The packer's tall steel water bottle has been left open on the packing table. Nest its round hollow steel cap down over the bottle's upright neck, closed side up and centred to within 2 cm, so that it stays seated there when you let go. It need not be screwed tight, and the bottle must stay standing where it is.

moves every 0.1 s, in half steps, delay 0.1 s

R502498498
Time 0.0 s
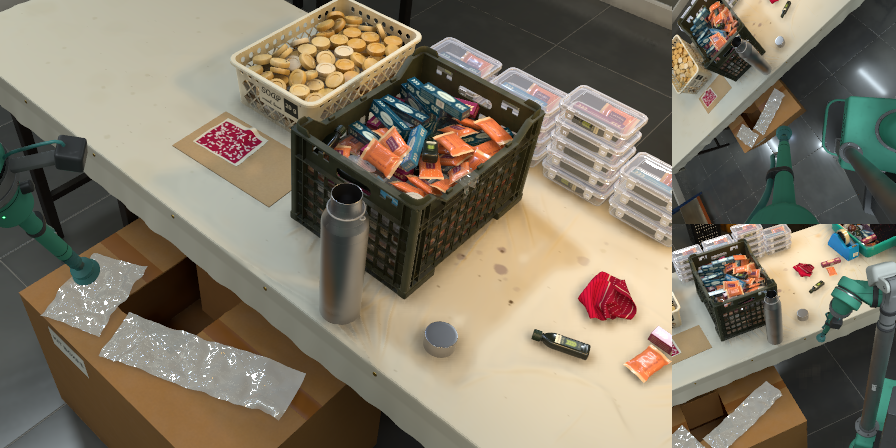C545 R438667394517593532532525409040e456610280

R508500501
R515504506502500498500
R532514515505502497500
R551522522505502497500
R570530529507502495500
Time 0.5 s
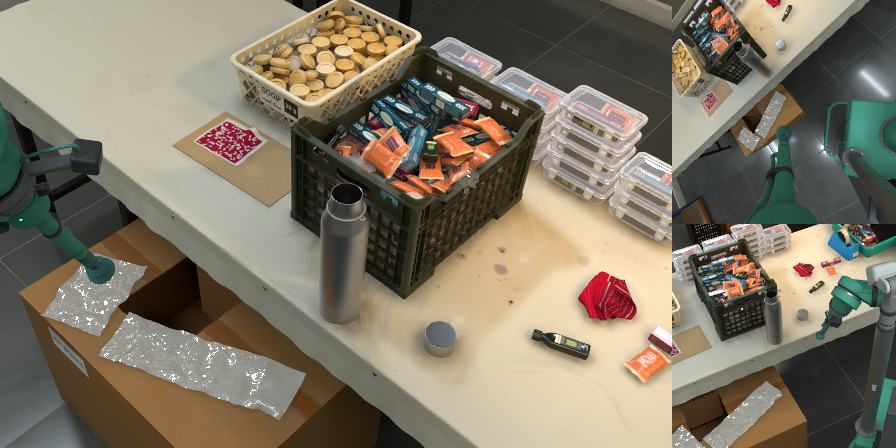C545 R444670398519592533532526409040e454611280

R583534536509504493500
R587540538511504492500
R589542541511504492500
R589542539513506492500
R589542539513506492500
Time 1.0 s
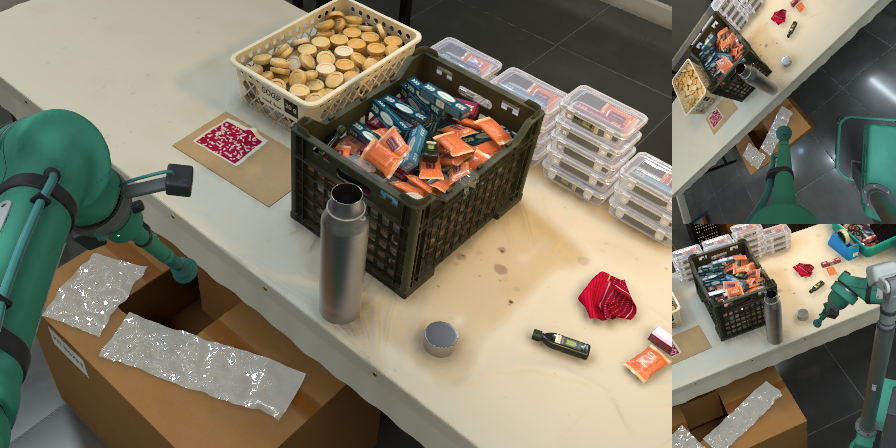C545 R467681409525588541530533410040e448612281

R589544537511504492500
R589546537511504492500
R587548536513506492500
R587548536513506494500
R587550536511506494500
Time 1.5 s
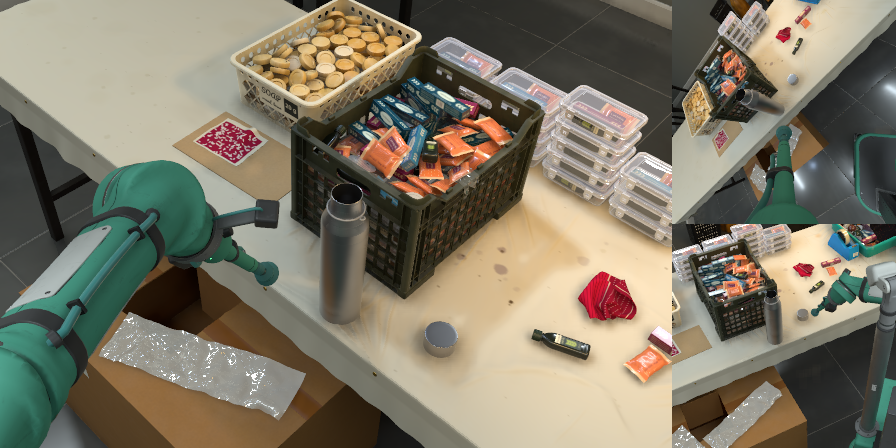C545 R491694419531582548528540413040e446612290

R585552536511506496500
R583554536509506495500
R583554536509506495500
R583556538509504497500
R581558535506504499500
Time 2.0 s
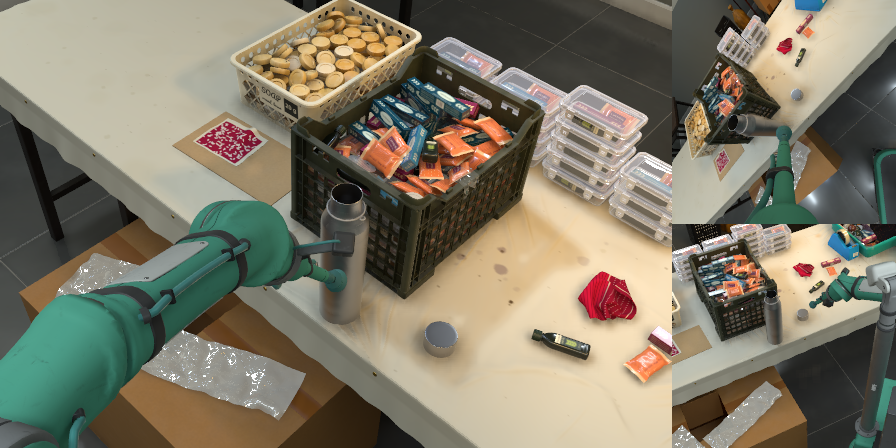C545 R514709429536578551524545414040e451613308

R579558535506506499500
R577562535504506501500
R576564534502504502500
R574568534500504502500
R572570534499504504500
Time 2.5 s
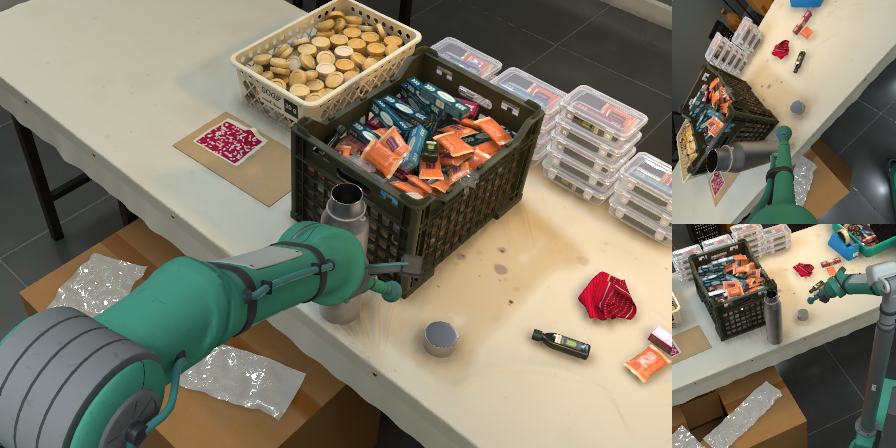C545 R533725438536578551520547414040e461617324

R567572535497504506500
R563574534495504505500
R556576531493504507500
R548574530492504509500
R540568527491502509500
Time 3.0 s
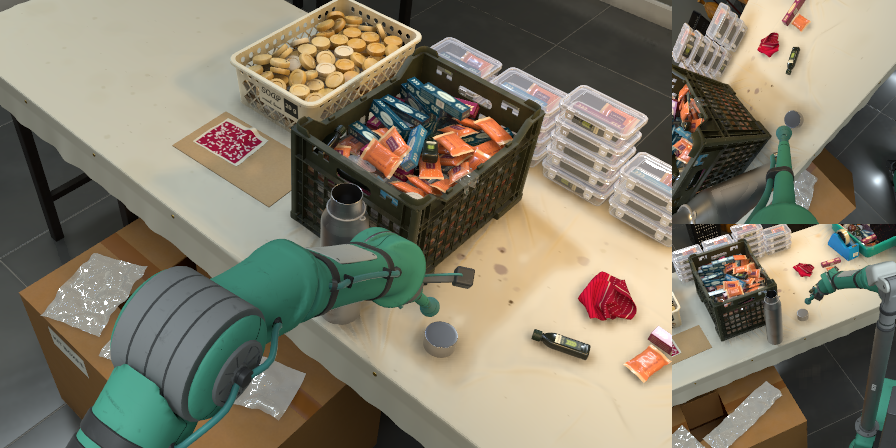C545 R551748448531584544513542410040e481632348

R529560521491502507500
R520550517493502507500
R512534512493502505500
R507522507
R501510504500500500500
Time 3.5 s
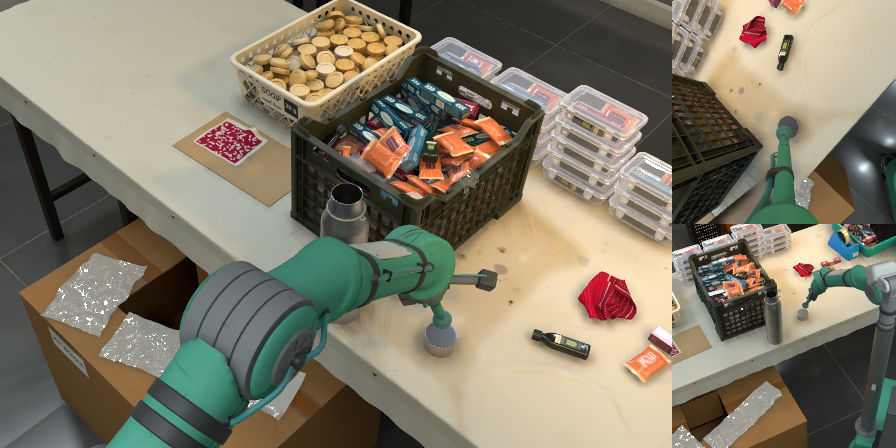C545 R557761453527589537509536407040e488642357

R500502500500500500500
hold
hold
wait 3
R498494498
hold
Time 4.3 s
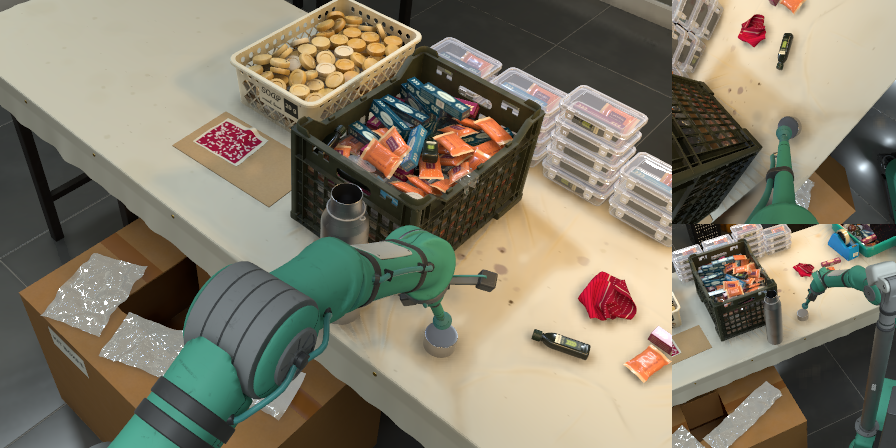C545 R557761453527589537509536407040e488642358

hold
hold
R500504500498500502500
R502512502495500505500
R501520504491500509500
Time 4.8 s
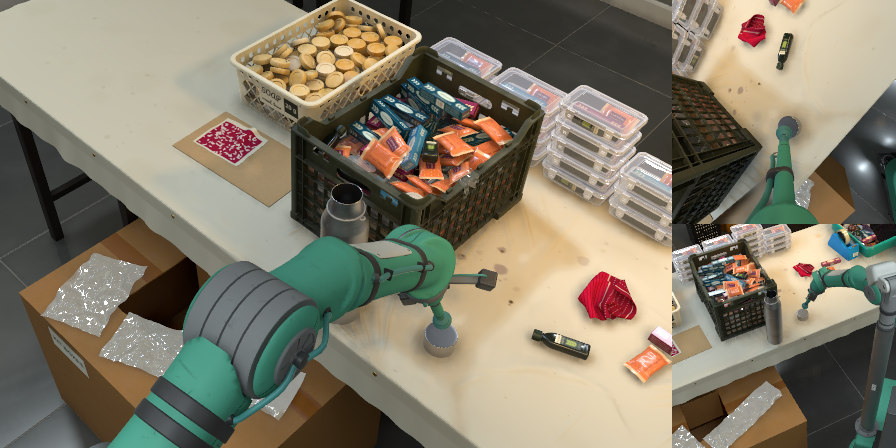C545 R557762453526590536509535407040e489644359

R503522505486500510500
R503524505482500511500
R503526505482500513500
R503524505484500512500
R503524505486500510500
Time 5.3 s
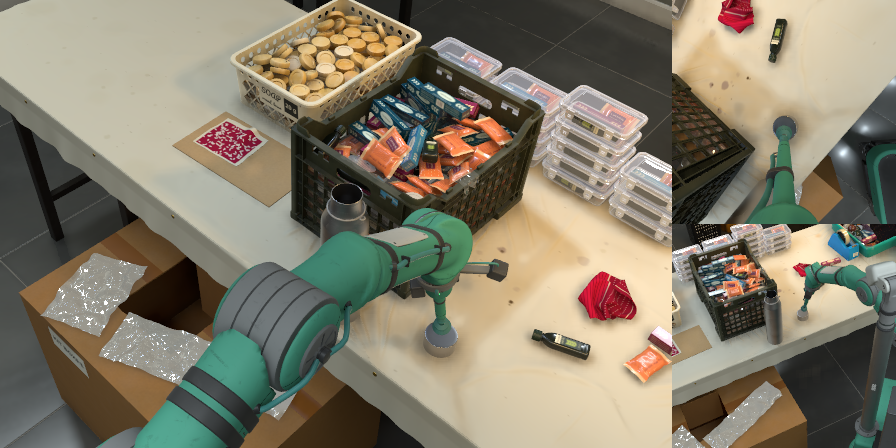C545 R558769455516596522506521402040e496655368

R501524504491500507500
R502524502495500505500
R502520500498500502500
R502518502500500500460
R500512502
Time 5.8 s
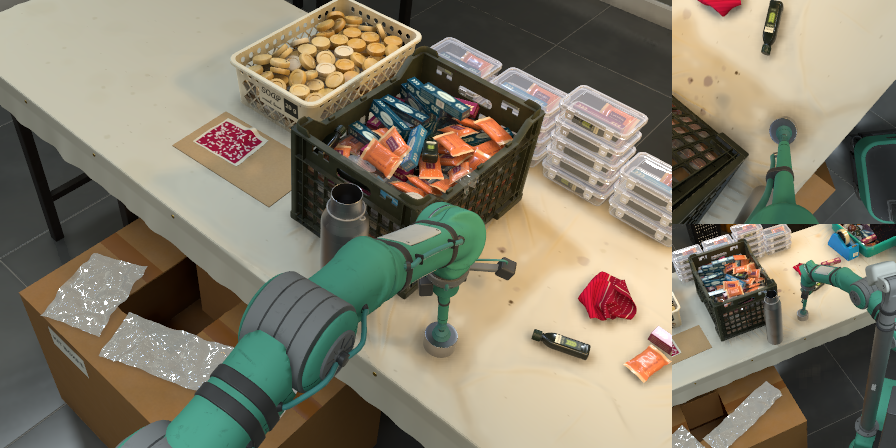C545 R558776456511598515505515401040e499663372

R500508500
R500506498
hold
hold
hold
